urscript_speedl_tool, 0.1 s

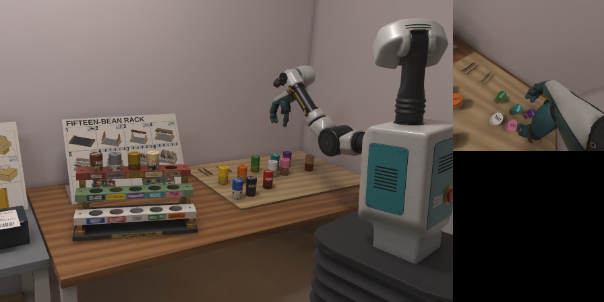R 231 371 1716, -1 100 0, -46 0 89, 56, tips 15 11 124, 24 82 125, 7 82 126, -10 40 66, -21 39 60. Base. Camera 612, 1 28 96, 100 -4 0

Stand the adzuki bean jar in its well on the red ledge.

speedl(in_tool([0.002, -0.003, -0.002, 0.00, 0.00, 0.00]), a=5)
rq_move(107)
set_thumb([0.000, 0.000, 0.000])
set_index([0.000, 0.000, 0.000])
set_middle([0.000, 0.000, 0.000])
set_ring([0.000, 0.000, 0.000])
set_little([0.000, 0.000, 0.000])
set_base([0.001, -0.112, -0.29])
